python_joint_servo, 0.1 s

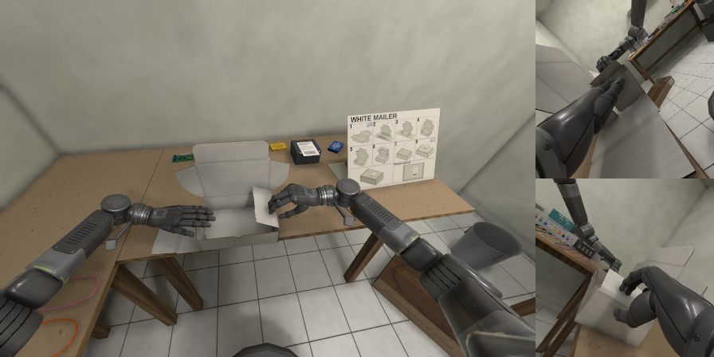R joints 39 40 -38 81 133 -64 -85, 481 -116 864, 6 73 -68, 6 68 73, 34, tips 15 23 125, 24 72 126, 6 71 125, -10 40 66, -22 39 60. L joints 53 37 -53 59 125 -79 -99, 503 169 784, -1 -49 -87, 14 86 -48, 30, tips 55 -104 74, 27 -145 95, 4 -153 102, -18 -145 97, -40 -122 87. Torso joints 254. Base. Head -10 38. Camera 111 -16 1350, 73 -13 -67, -17 -99 1
right.servo_j([0.679, 0.700, -0.663, 1.410, 2.315, -1.121, -1.490])
right.gripper.move(0.034)
right.move_thumb(0.015, 0.023, 0.125)
right.move_index(0.024, 0.072, 0.126)
right.move_middle(0.006, 0.071, 0.125)
right.move_ring(-0.010, 0.040, 0.066)
right.move_little(-0.022, 0.039, 0.060)
left.servo_j([0.922, 0.646, -0.920, 1.031, 2.183, -1.382, -1.723])
left.gripper.move(0.030)
left.move_thumb(0.055, -0.104, 0.074)
left.move_index(0.027, -0.145, 0.095)
left.move_middle(0.004, -0.153, 0.102)
left.move_ring(-0.018, -0.145, 0.097)
left.move_little(-0.040, -0.122, 0.087)
torso.move(0.254)
base.move(0.000, 0.000, 0.000)
head.move(-0.170, 0.659)

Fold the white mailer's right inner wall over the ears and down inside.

right.servo_j([0.808, 0.724, -0.808, 1.485, 2.102, -1.057, -1.288])
right.move_index(0.024, 0.071, 0.125)
right.move_middle(0.006, 0.072, 0.125)
right.move_little(-0.021, 0.039, 0.059)
left.servo_j([0.924, 0.639, -0.941, 1.019, 2.156, -1.375, -1.703])
left.gripper.move(0.028)
left.move_thumb(0.056, -0.104, 0.074)
left.move_index(0.029, -0.142, 0.098)
left.move_little(-0.043, -0.118, 0.089)
head.move(-0.169, 0.659)
